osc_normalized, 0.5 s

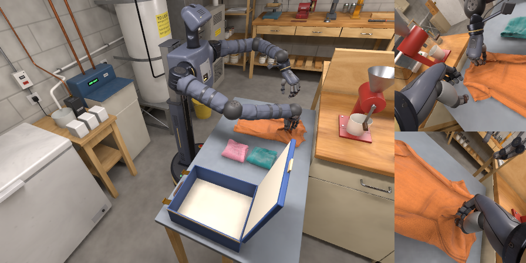R 629 -11 52, 0 -2 -100, 0 100 -2, 1, tips 16 41 123, 21 56 125, 4 57 125, -13 53 122, -28 56 109. L 584 144 192, 0 0 -100, -82 57 0, 39, tips 15 -20 124, 21 -74 125, 4 -74 125, -13 -75 122, -27 -77 109. Base. Camera 637 -1046 854, -39 66 -64, 89 45 -9

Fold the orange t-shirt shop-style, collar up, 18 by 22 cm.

[-0.020, 0.105, -0.064, -0.048, -0.002, 0.088, 1.00, 0.000, 0.000, 0.000, 0.000, 0.000, 0.000, 0.000, 0.000, 0.000, 0.000, 0.000, 0.000, 0.000, 0.000, 0.000, 0.000, 0.000, 0.000, 0.000, 0.000, 0.000, 0.18, 0.000, 0.000, 0.000, 0.000, 0.000, 0.000, 0.000, 0.000, 0.000, 0.000, 0.000, 0.000, 0.000, 0.000, 0.000, 0.000, 0.000, 0.000]
